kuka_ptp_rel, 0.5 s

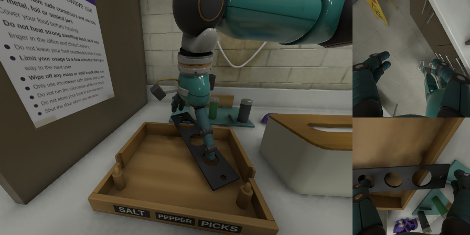R joints 67 66 -60 128 68 -96 87, 394 -236 919, 20 -16 -97, 95 -21 23, 126, tips 0 -91 135, 12 90 137, -12 90 137. L joints 59 126 -34 135 -67 75 -42, 301 379 1113, 26 7 -96, 18 -98 -2, 90, tips 0 54 145, 12 -53 146, -12 -53 147. Torso joints 483. Base. Head -34 24. Camera 185 -52 1073, 76 -51 -41, -56 -83 0

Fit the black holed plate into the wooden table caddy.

R: PTP_REL {A1 -0.76, A2 -0.26, A3 -0.54, A4 -0.46, A5 -1.15, A6 0.68, A7 -0.25}
R: GRIP(125.7)
L: GRIP(90.0)
